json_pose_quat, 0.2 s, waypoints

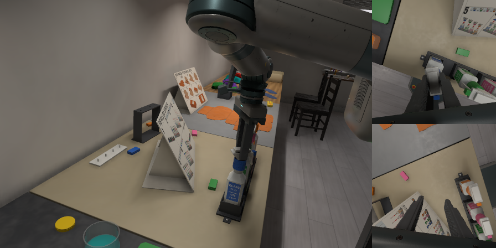R 528 -293 325, 13 -8 -99, -87 48 -15, 51. L 411 124 218, -1 0 -100, 50 -87 0, 27. Base. Camera 348 840 563, 31 -88 -36, -93 -36 9
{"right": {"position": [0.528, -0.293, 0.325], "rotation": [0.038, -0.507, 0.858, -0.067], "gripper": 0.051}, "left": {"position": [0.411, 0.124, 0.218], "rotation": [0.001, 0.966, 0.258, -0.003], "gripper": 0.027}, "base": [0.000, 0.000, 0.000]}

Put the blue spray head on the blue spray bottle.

{"right": {"rotation": [0.037, -0.507, 0.858, -0.067]}, "left": {"position": [0.411, 0.124, 0.216], "rotation": [0.001, 1.000, -0.031, 0.000], "gripper": 0.000}}
